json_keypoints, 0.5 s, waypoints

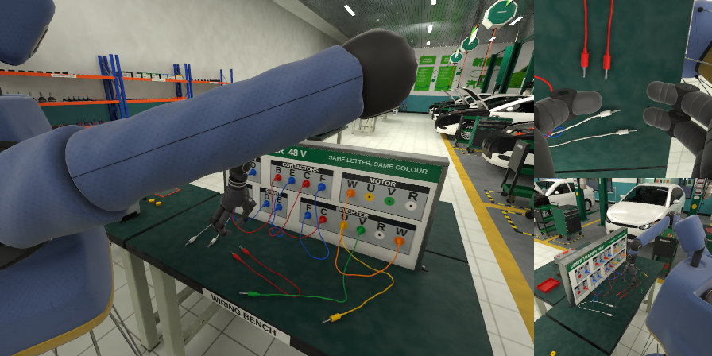R 547 13 167, -5 18 -98, -96 -26 1, 45, tips 0 -34 160, 15 34 162, -15 34 162. Base. Camera 221 -688 642, 53 78 -34, 83 -56 1
{"arm": {"points": [553.4, -7.7, 285.2, 578.1, 22.0, 167.0, 515.6, 5.0, 167.4], "thumb": [0.0, -33.6, 159.6], "index": [15.2, 33.7, 161.8], "middle": [-15.2, 33.6, 162.0]}, "base": [0.0, 0.0, 0.000]}

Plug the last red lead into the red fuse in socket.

{"arm": {"points": [593.0, 17.2, 189.7, 611.3, 45.2, 71.6, 562.1, 31.8, 71.9], "thumb": [0.0, -27.6, 157.8], "index": [15.2, 26.3, 159.4], "middle": [-15.2, 26.5, 159.5]}, "base": [0.0, -0.1, -0.001]}
